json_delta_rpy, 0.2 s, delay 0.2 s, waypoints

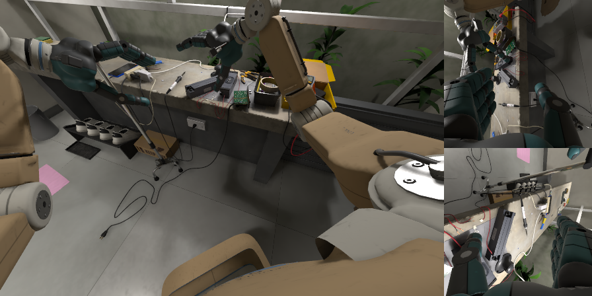R 750 -231 141, 62 43 -65, 53 37 76, 156, tips 0 -95 181, 43 93 184, 14 93 184, -14 93 184, -43 93 184. L 674 12 159, 10 -84 -54, -46 44 -77, 95, tips 0 54 191, 43 -66 186, 14 -66 186, -14 -66 186, -43 -66 186. Camera 160 -33 390, 57 -27 -78, -42 -91 0

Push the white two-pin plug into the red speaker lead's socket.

{"right": {"position": {"x": -0.5, "y": -0.6, "z": -0.7}, "thumb": {"thumb_x": 0.0, "thumb_y": -0.6, "thumb_z": -0.3}, "index": {"index_x": 0.0, "index_y": 0.6, "index_z": 0.0}, "middle": {"middle_x": 0.0, "middle_y": 0.6, "middle_z": 0.0}, "ring": {"ring_x": 0.0, "ring_y": 0.6, "ring_z": 0.0}, "little": {"little_x": 0.0, "little_y": 0.6, "little_z": 0.0}}, "left": {"position": {"x": 0.0, "y": 0.3, "z": -0.3}, "rotation": {"roll": -0.3, "pitch": 0.2, "yaw": 0.2}, "grip": 1.00, "thumb": {"thumb_x": 0.0, "thumb_y": 42.0, "thumb_z": -11.0}, "index": {"index_x": 0.0, "index_y": -27.3, "index_z": -2.5}, "middle": {"middle_x": 0.0, "middle_y": -27.3, "middle_z": -2.5}, "ring": {"ring_x": 0.0, "ring_y": -27.3, "ring_z": -2.5}, "little": {"little_x": 0.0, "little_y": -27.3, "little_z": -2.5}}}
